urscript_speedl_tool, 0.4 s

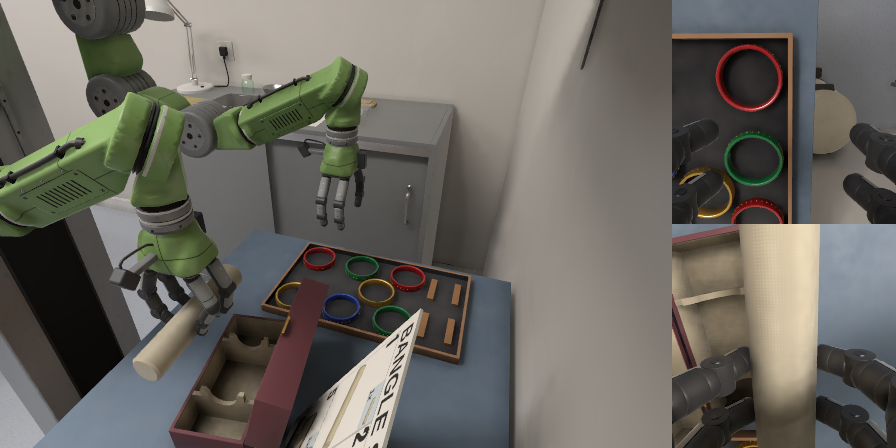R -201 395 404, 0 100 0, -94 0 33, 32, tips 18 -24 145, 18 25 146, -18 25 146, -18 -24 145. L 7 415 722, -1 100 0, 38 0 92, 80, tips 18 48 147, 18 -48 147, -18 -48 147, -18 48 147. Base. Camera 536, -1 53 85, 100 1 0

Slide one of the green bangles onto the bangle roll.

speedl(in_tool([0.001, -0.001, 0.001, 0.00, 0.00, 0.00]), a=5) # right
rq_move(219) # right
set_thumb([0.000, 0.000, 0.000]) # right
set_index([0.000, 0.000, 0.000]) # right
set_middle([0.000, 0.000, 0.000]) # right
set_ring([0.000, 0.000, 0.000]) # right
speedl(in_tool([-0.114, -0.038, 0.097, 0.00, 0.00, 0.19]), a=5) # left
rq_move(91) # left
set_thumb([0.000, 0.000, 0.000]) # left
set_index([0.000, 0.000, 0.000]) # left
set_middle([0.000, 0.000, 0.000]) # left
set_ring([0.000, 0.000, 0.000]) # left
set_base([0.000, 0.000, 0.000])
